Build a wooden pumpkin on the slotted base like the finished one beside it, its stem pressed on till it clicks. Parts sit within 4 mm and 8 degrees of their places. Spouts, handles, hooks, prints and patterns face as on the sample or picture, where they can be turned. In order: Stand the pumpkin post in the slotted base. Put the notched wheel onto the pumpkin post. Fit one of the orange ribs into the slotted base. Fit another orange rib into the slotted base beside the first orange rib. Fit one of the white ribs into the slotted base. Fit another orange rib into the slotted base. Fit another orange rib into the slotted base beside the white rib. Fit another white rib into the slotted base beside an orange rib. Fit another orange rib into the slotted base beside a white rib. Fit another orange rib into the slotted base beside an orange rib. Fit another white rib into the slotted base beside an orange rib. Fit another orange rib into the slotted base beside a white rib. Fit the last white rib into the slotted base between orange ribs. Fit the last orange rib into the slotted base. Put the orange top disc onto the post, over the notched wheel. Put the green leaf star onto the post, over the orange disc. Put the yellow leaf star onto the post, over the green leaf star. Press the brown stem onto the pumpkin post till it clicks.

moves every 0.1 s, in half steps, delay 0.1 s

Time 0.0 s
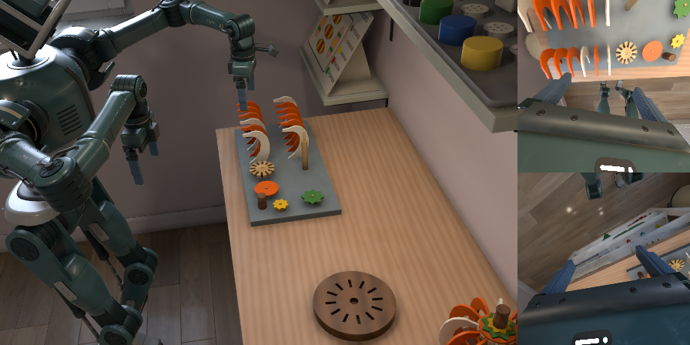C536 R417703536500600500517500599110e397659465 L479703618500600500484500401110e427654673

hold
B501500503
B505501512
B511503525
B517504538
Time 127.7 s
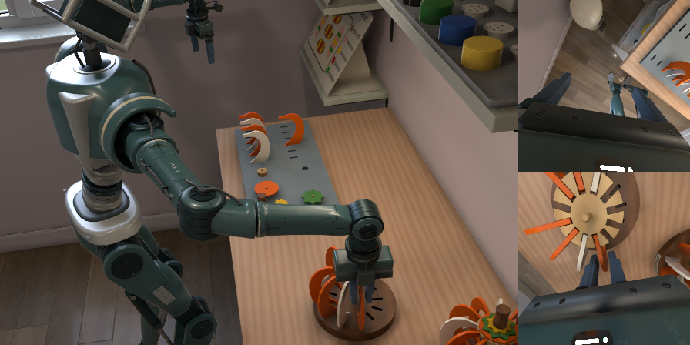C536 R536735452500600499600500503020e462670453 L440703695501600500550499414110e366659697

hold
R499488498
R499468498
R497440508500500500507
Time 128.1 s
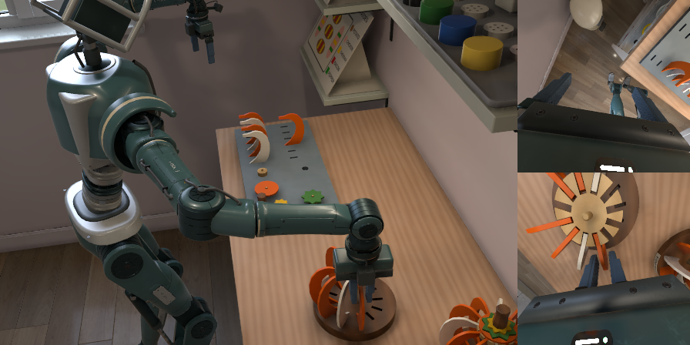C536 R536733452500600499600500503020e462670453 L440703695501600500550499414110e366659697

R498412522
R494416553
R490446593503500501500
R486476620503498501500
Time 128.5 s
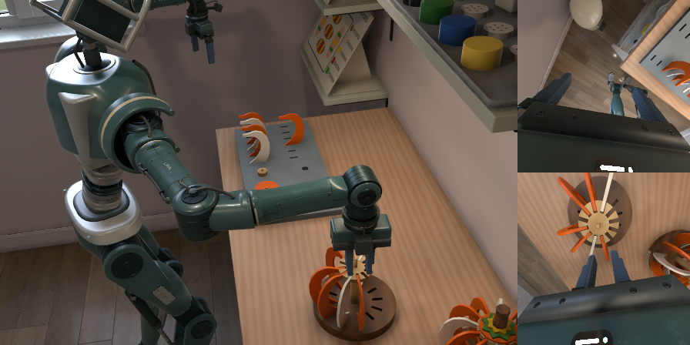C536 R535717460500600499600500503027e461669452 L440703695501600500550499414110e366659697

R484490630501494502500
R484496630500488500500
R484498630500480500500
R482502629501472502500
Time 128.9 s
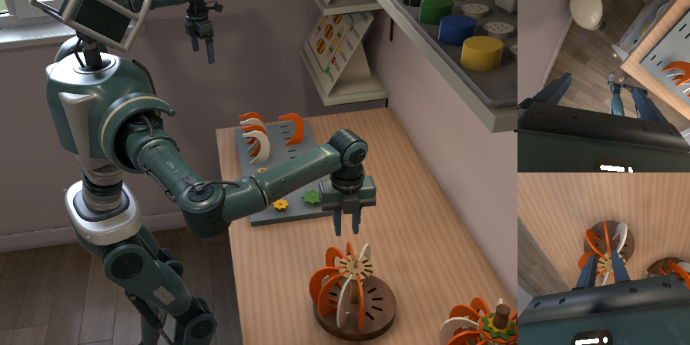C536 R532715487500600499600500510027e464669454 L440703695501600500550500414110e366659697

R482504629501466502500
R484504630503464501500
R484504630502462499500e556496547 Le500502500
R484506628500460500500e558494555
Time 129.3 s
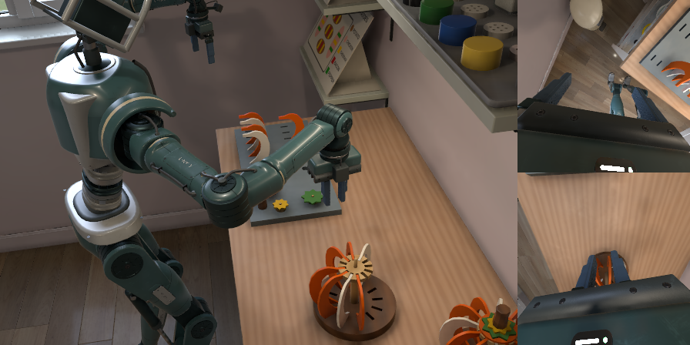C536 R527716517500600500593500537027e477670463 L440703695501600500550500414110e366659697

R485504627500458500500e560494563
R484506628501456502500
R484506628501456502500
R483508626500456500500
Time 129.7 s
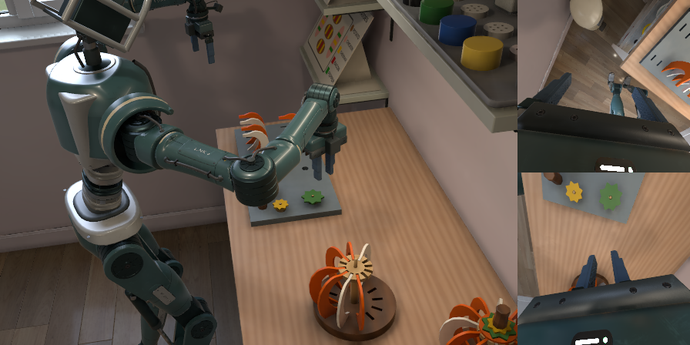C536 R524717544499600499577501564027e490669479 L440703695500600500550500414110e366659697

R484510626502454499500
R484510626502454499500
R483508626500456500500
R484508628500456500500
